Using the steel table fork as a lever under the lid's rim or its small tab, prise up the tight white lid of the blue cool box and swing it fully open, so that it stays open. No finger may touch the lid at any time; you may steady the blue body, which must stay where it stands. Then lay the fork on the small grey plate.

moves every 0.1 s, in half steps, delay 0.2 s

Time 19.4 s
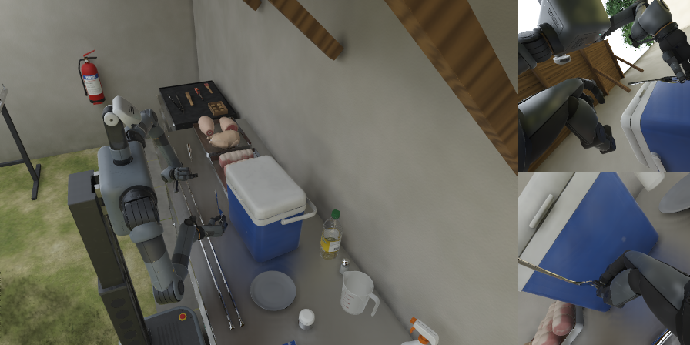C537 R460811561529512595591527469000t518540622i524553624m506551624r488545620e421778439 L424781613598482488521562575027t517484608i527424609m506456575r487460567e365719639

R508518482507536514500e462514529
R508518484507536514500
R509518485507534514500
R511516485507532514500
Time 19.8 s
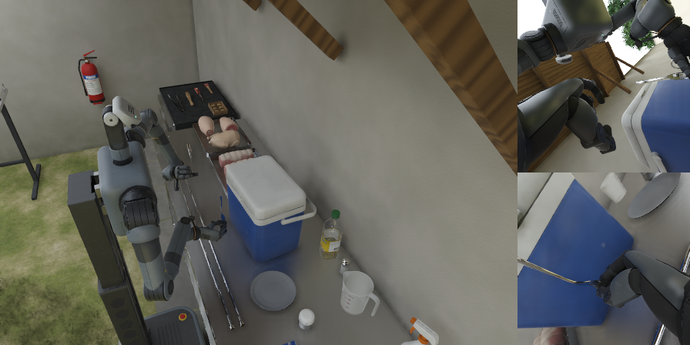C537 R463815556552512585576538448000t518540622i524553624m506551624r488545620e412782445 L424781613597482487521563575027t517484608i527424609m506456575r487460567e365719639

R509516485506532511500
R508514488505526509500
R505508494503518508500
R504504495502510505500
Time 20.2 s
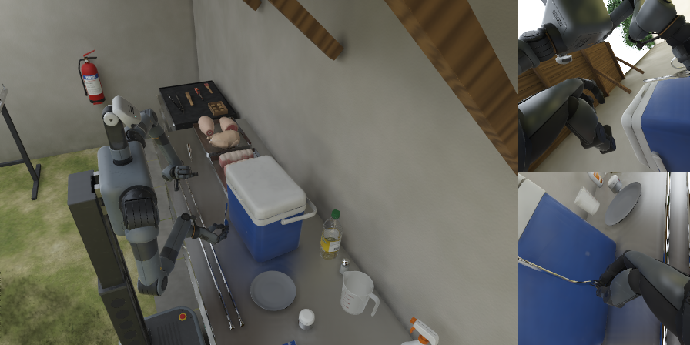C537 R465819552569514571558547434000t518540622i524553624m506551624r488545620e405783452 L424781613598482488521563575027t517484608i527424609m506456575r487460567e365719639

hold
hold
hold
R508498502494498499500
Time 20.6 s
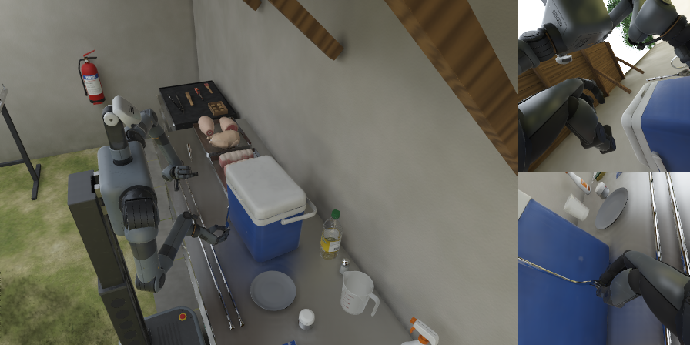C537 R466820551573515566552550431000t518540622i524553624m506551624r488545620e404783453 L424781613598482488521563575027t517484608i527424609m506456575r487460567e365719639

R520498505488498501500
R525498507486498502500
R526498506485498504500
R524498505485496504500
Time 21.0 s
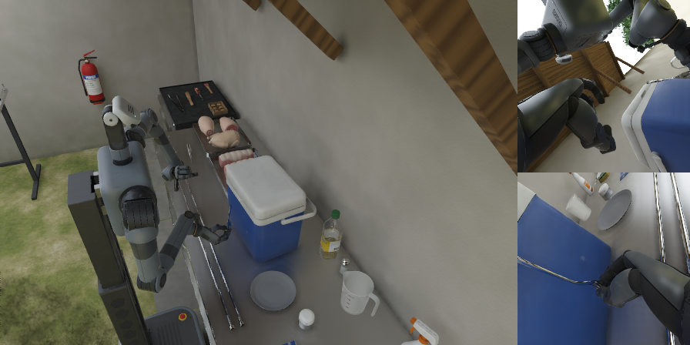C537 R469820552572520566553545428000t518540622i524553624m506551624r488545620e406784455 L424781613597482488521563575027t517484608i527424609m506456575r487460567e365719639

R523498507486496502500e523500508
R523498507486498502500
R522498506488498503500
R512498503493498501500t505533482i498478488m500484490r500499500
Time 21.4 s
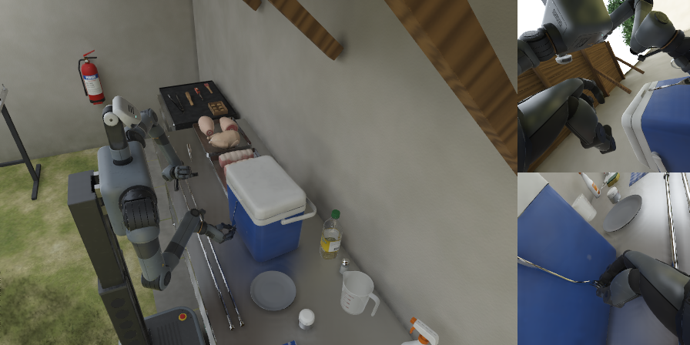C537 R475820554570529565553539425000t518540622i524553624m506551624r488545620e410784457 L424781612598482488521563575027t517484608i527424609m506456575r487460567e365719639

R504500500
hold
hold
R502398501496500509500e502500496
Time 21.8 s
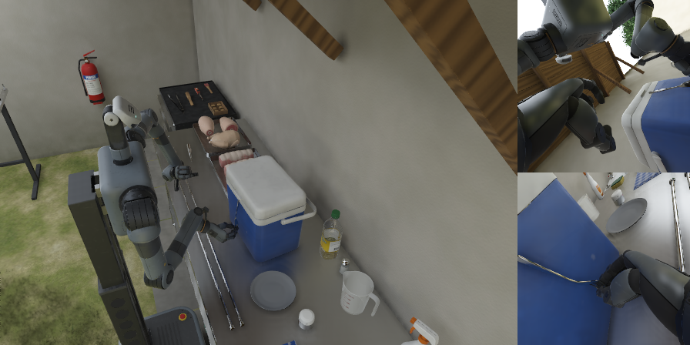C537 R476820554570531564554536424000t517540622i524553624m506551624r488546621e411784458 L424781613598482488521563575027t517484608i527424609m506456575r487460567e365719639

R502312501492500516500e506500507
R502352501495500511500
R498446499r500496497
R500488500500500500500
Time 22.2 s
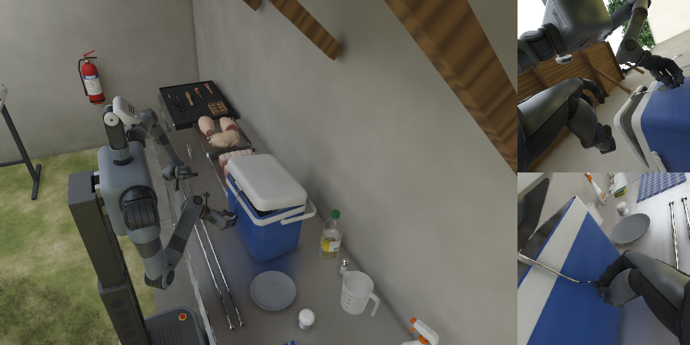C537 R476795554567539563551538423000t517540622i524553624m506551624r487547621e412784458 L424781613597481488521563575027t517484608i527424609m506456575r487460567e365719639

hold
hold
R503480495496496505500
R504458491491490509500
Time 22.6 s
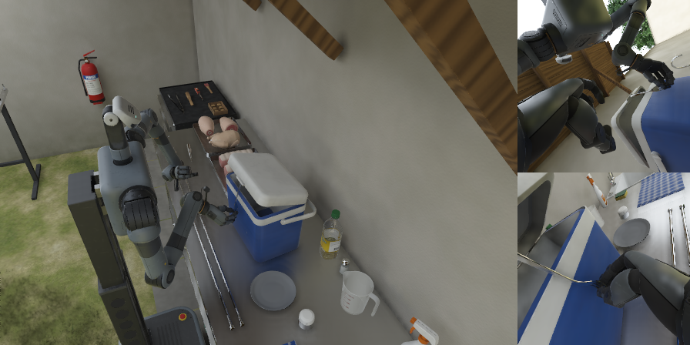C537 R476793554567539563551537423000t517540622i524553624m506551624r487547621e412784459 L424781613598482488521563575027t517484608i527424609m506456575r487460567e365719639

R509440486487484514500
R514430484485482517500
R516426485484482519500e532496522
R517424488484482521500e539494534
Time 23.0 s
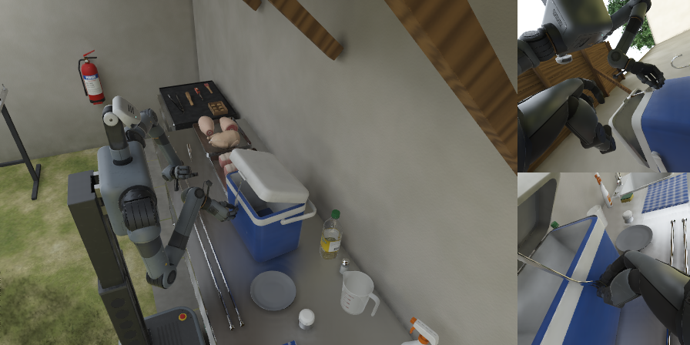C537 R477782551556551566555536425000t517540622i524553624m506551624r487547621e415784459 L424781613597481488521563575027t517484608i527424609m506456575r487460567e365719639

R522418490482486520500e549490556
R529416496480490519500e543488582
R542420509486494511500e540482589
R556432522494498504500e557472571
